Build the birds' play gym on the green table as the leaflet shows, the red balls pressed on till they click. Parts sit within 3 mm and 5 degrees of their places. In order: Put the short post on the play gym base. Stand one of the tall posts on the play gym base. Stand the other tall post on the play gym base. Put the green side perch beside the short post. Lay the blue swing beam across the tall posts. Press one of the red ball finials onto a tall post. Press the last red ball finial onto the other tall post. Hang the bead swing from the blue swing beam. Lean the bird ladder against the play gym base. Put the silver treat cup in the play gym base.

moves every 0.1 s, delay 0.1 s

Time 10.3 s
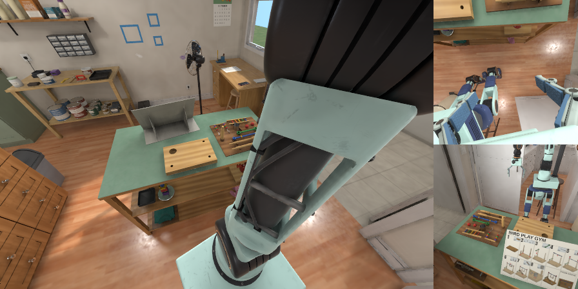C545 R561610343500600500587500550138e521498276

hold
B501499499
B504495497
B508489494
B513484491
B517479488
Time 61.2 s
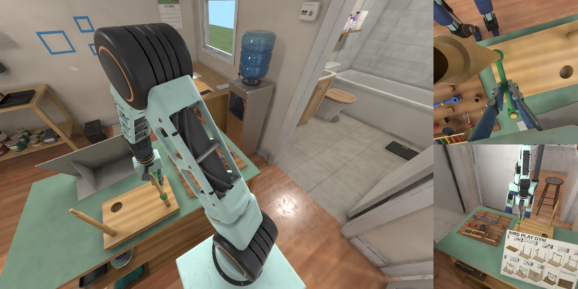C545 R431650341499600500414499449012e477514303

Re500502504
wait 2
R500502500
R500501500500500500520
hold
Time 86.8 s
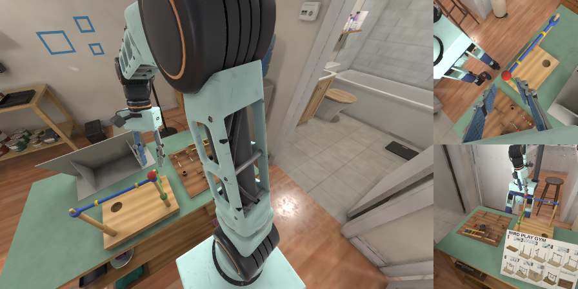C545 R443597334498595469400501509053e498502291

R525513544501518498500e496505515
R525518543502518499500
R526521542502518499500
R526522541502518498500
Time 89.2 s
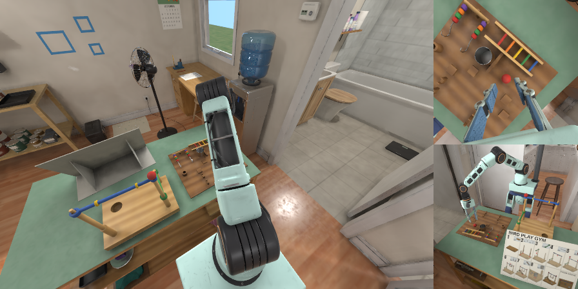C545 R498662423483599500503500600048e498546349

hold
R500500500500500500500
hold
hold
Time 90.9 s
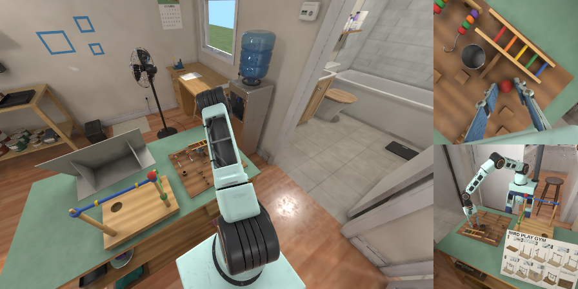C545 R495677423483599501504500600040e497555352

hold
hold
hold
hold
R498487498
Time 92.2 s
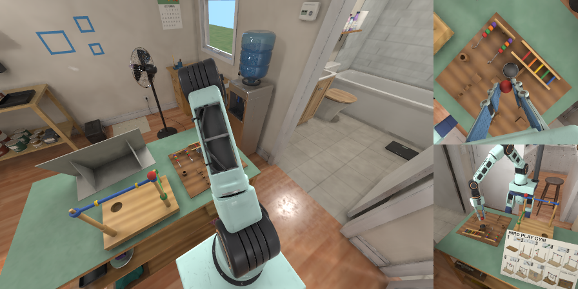C545 R481653405483599500495499600030e490531335

R470474463499495500500
R469474462499495499500
R468474461499495499500
R469476462499495500500
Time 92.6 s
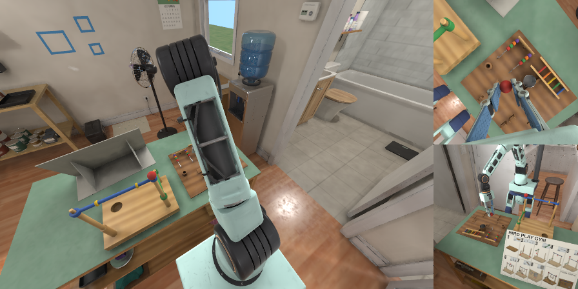C545 R468641389483599499487499599030e487519320

R469477462499495500500
R469477461499495500500
R468476460499495500500
R469477461499495500500
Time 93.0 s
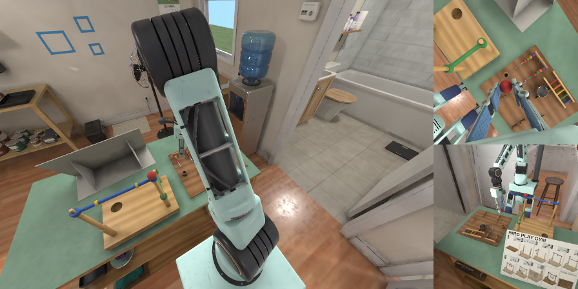C545 R454631372484599498480499598030e487510306

R469478461499495500500
R468478461500495500500
R468478460500495500500
R468479460499495500500
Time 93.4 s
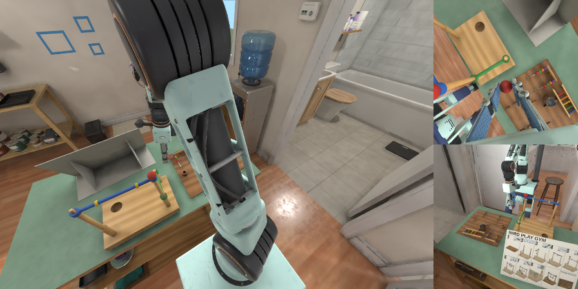C545 R440621355484599497473499596030e490505294

R468480461499495500500
R468480461499495501500
R467480460500495501500
R467481459500495500500e498498485
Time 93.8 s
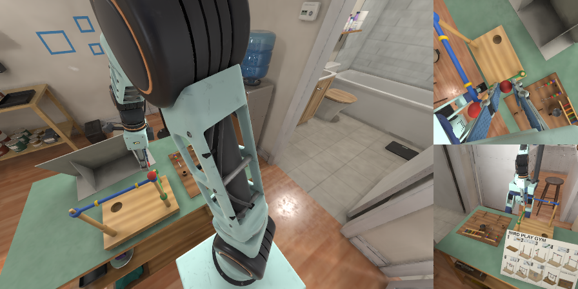C545 R426612338484599495466499594030e492502286

R467482459499494500500
R468483460499495500500
R468483460500495500500
R467485460500495500500
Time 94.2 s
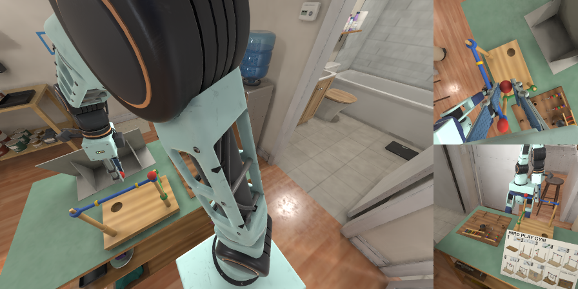C545 R412603320485599494459499591030e491502280

R467487460499495501500
R470490462499496501500
R473493466499496501500
R478498473500496500500
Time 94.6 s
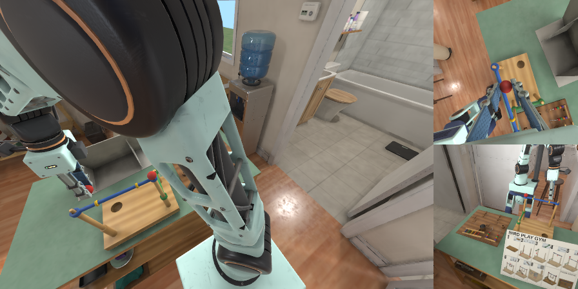C545 R398598303485599493452499588030e487503278

R483503480
R491505489500499501500
R496505494499499501500
R499504498
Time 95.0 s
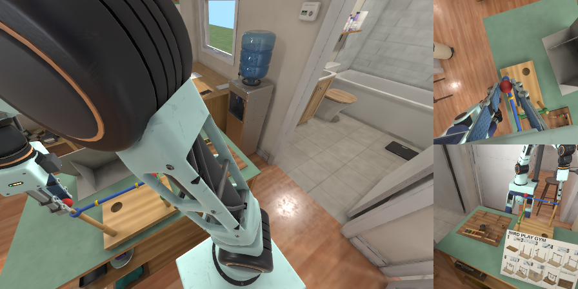C545 R391598294486599493449499586030e482505276

R499503500
hold
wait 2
R500501500
R500503500
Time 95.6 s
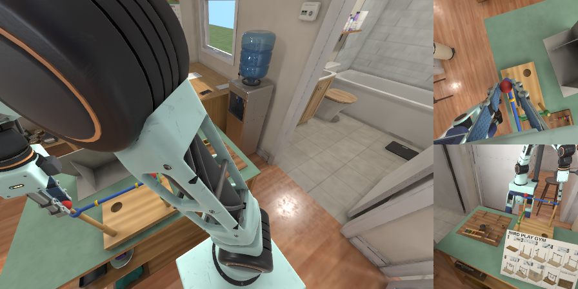C545 R390599293485599492449500586030e481505277

R500504500
R500504500
R500504500
R499505500
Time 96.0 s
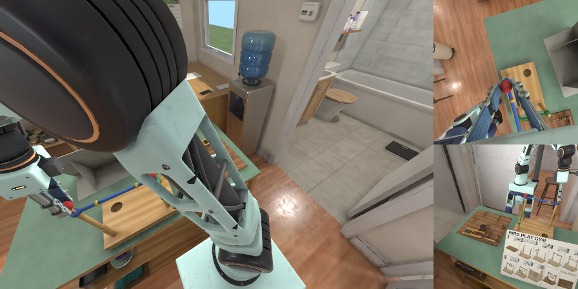C545 R390601293485599492449500586030e481505277

R499505500
R500504501
R500504501
R500504500
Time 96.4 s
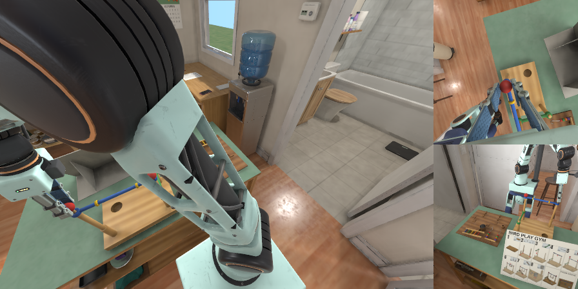C545 R390603293485599492449500586030e480505277

R500505499
R500505499
R500505500
R500505500
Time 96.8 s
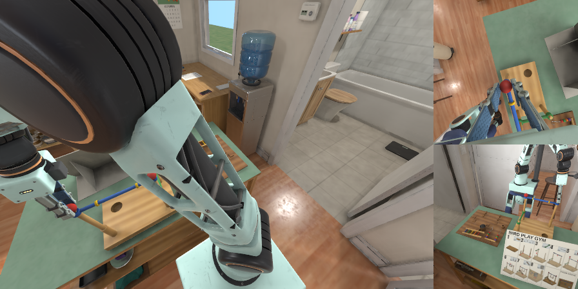C545 R390605293485599492449500586030e480506277

R500505500
R500505500
R500505500
R501505500
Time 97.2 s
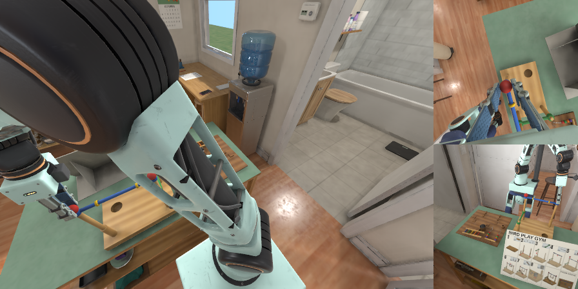C545 R390607293485599492449500586030e479506277

R501506500
R500506500
hold
hold
hold
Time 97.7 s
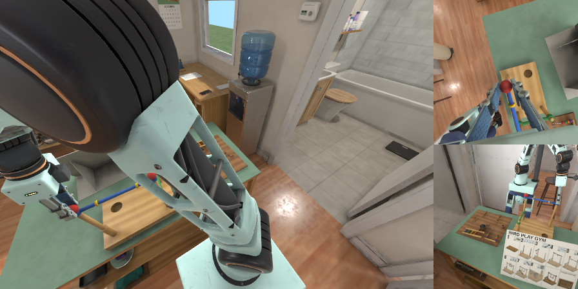C545 R389607294485598492449499586030e479506277

R500503500
R500501500500500500522
hold
hold
hold
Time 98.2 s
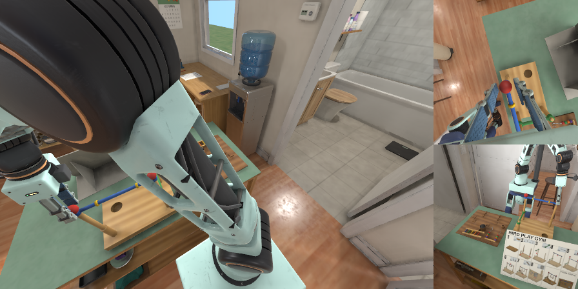C545 R390607294485598492449499586050e479506277

hold
hold
R502487501
R504474503501500500500
R506472512503500501500
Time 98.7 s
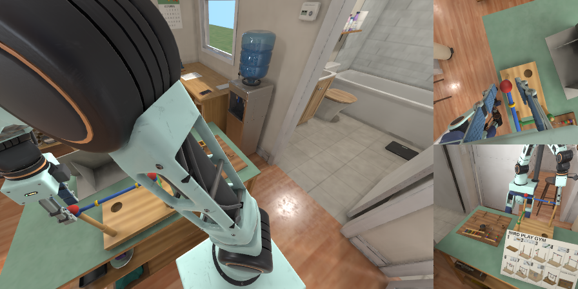C545 R390606294485598492449499586052e480506277

R507480521506501502500
R509490534508504503500
R512499543510507503500
R513505546509511504500
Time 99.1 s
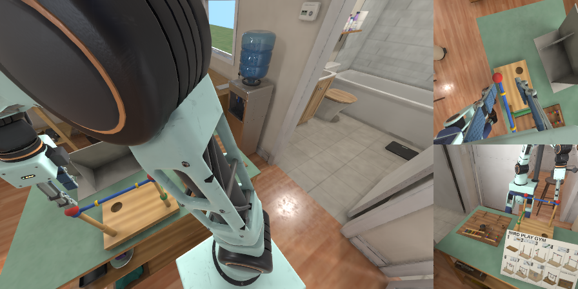C545 R393596303482598500451491587052e487503277

R513509544508514505500
R514511543508516505500
R515513540507516506500
R517516540507516507500
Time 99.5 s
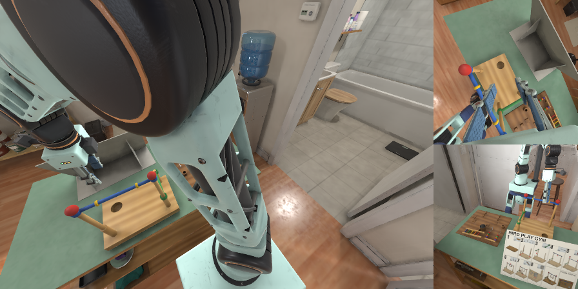C545 R399600322477596516470477592052e491502277

R518516540508515507500
R518516538507515507500
R519519538507516508540e498501497
R520520537507515509540e494502497
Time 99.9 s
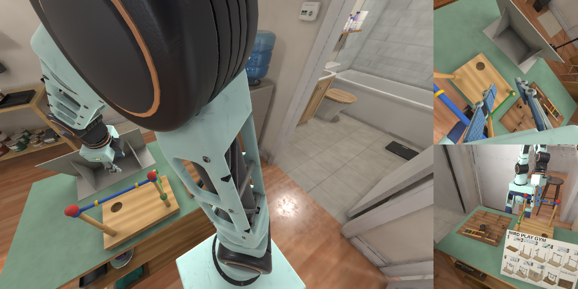C545 R407607339472591532495466594052e493501278

R520521535506514510540
R522522536504515510540
R524525537502515509537
R525527536499514508500
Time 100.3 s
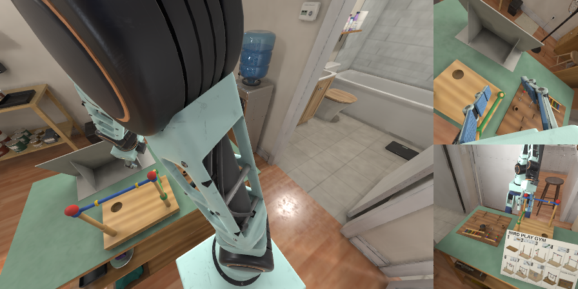C545 R416616355468583545521460589089e489502278

R527529536496515508500
R527529536495514508500
R528531534495514508500
R528532532495514508500
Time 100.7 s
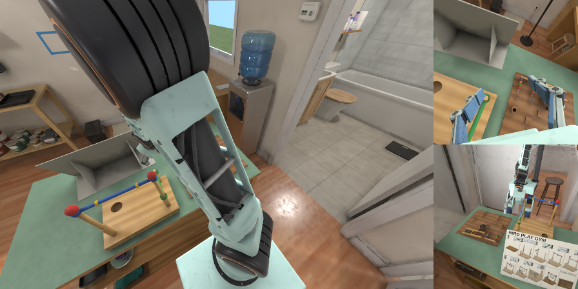C545 R427628371468582548544468584112e484506289

R527533530495514508500
R526534529495513509500
R525536529495513509500
R522537527495513508500
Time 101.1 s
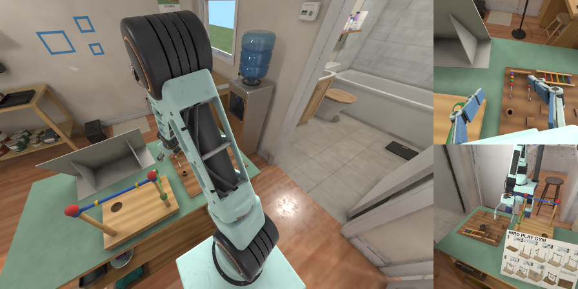C545 R439643384468581549564481574112e485512308

R518536524495512507500
R513533521496511506500
R507528517497509506500
R502522512498507504500
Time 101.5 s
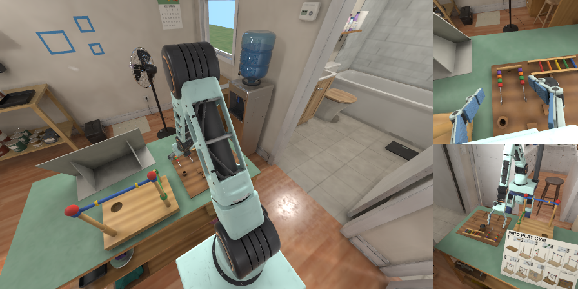C545 R447658395468582548578494562112e487523326

R500516510498505503500
R498509506499503502500
R499505503
R499501500500501500500
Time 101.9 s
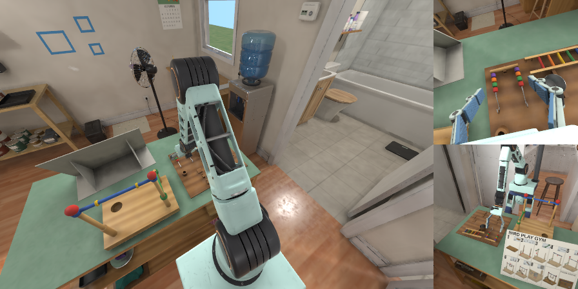C545 R447666400468581549583500555112e487529333

R500500500
hold
hold
R497508506
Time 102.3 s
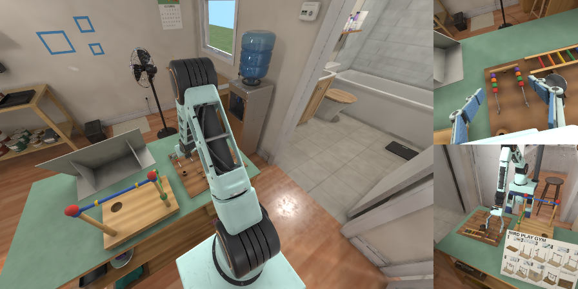C545 R447666400469581549584500554112e487530333

R494516511
R492521514499500500500
R492520513
R494515510
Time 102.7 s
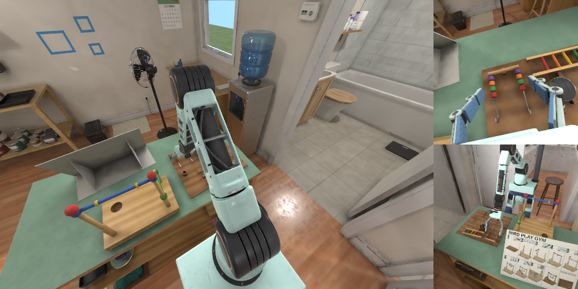C545 R445672404469582548584500554112e485535337

R496511507
hold
R500501501
R500500500
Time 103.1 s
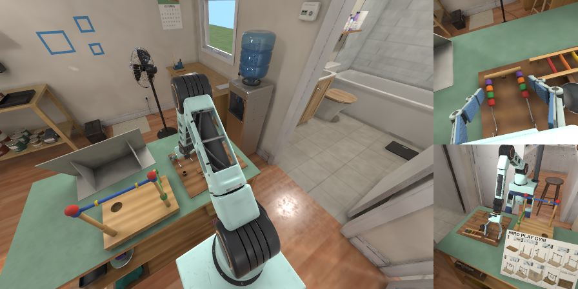C545 R443677407469582548584500554112e484541340

R500500500500500500471
hold
hold
hold
hold
